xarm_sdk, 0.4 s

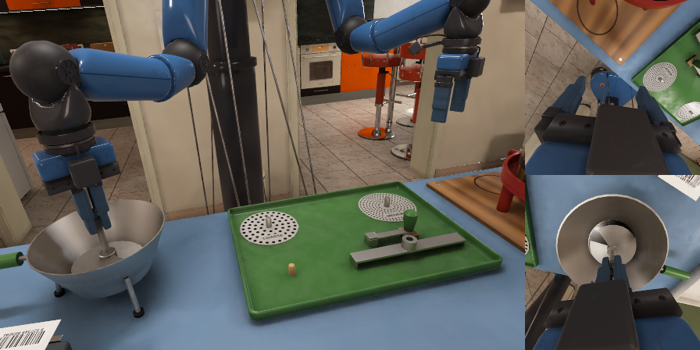R 276 -588 127, 0 0 -100, -4 -100 0, 9. L 523 106 181, 0 0 -100, 0 -100 0, 94. Base. Camera 776 -679 393, -68 60 -43, 68 73 -7
right.set_servo_cartesian([276.0, -588.1, 127.3, 179.9, -0.1, -2.5])
right.set_gripper_position(84)
left.set_servo_cartesian([523.4, 106.1, 181.3, -180.0, 0.0, 0.0])
left.set_gripper_position(850)
base.move(0.0, 0.0, 0.0)

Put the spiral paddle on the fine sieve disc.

right.set_servo_cartesian([276.2, -588.1, 124.3, 179.9, -0.1, -2.5])
right.set_gripper_position(437)
left.set_servo_cartesian([523.3, 106.3, 181.4, -180.0, 0.0, 0.0])
base.move(0.1, 0.1, 0.0)
